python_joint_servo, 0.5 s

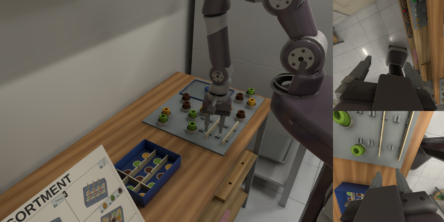R joints 53 30 39 123 -2 -13 75, 196 -363 99, 1 0 -100, -81 59 -1, 40. L joints 7 23 13 109 0 36 -7, 426 231 267, 0 0 -100, 0 -100 0, 94. Torso joints 812. Base. Camera 682 311 727, -34 -76 -56, -91 40 0
right.servo_j([0.920, 0.531, 0.686, 2.141, -0.039, -0.226, 1.317])
right.gripper.move(0.040)
left.servo_j([0.117, 0.394, 0.227, 1.900, 0.000, 0.622, -0.117])
left.gripper.move(0.094)
torso.move(0.812)
base.move(0.000, 0.000, 0.000)

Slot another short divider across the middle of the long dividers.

right.servo_j([1.280, 0.549, 0.755, 2.158, -0.005, -0.329, 1.271])
left.servo_j([0.116, 0.396, 0.227, 1.898, -0.002, 0.622, -0.115])
